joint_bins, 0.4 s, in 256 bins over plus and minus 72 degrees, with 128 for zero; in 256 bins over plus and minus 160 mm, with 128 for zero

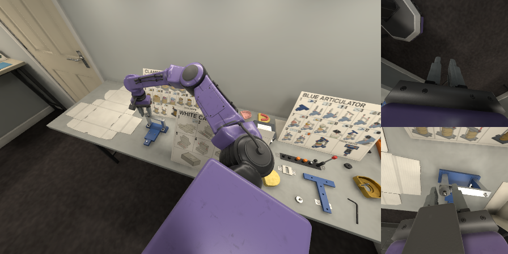R joints 105 34 48 59 -36 -82 91, 634 -329 118, 0 0 -100, -79 -62 0, 35. L joints 150 91 37 120 -47 -120 26, 400 399 212, 0 0 -100, 69 72 0, 20. Torso joints 815. Base. Head -53 52. Camera 96 -60 675, 37 -49 -79, -80 -60 0

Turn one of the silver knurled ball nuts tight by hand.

121 132 143 127 118 120 49 96 128 128 128 128 128 128 128 55 128 128 128 128 128 128
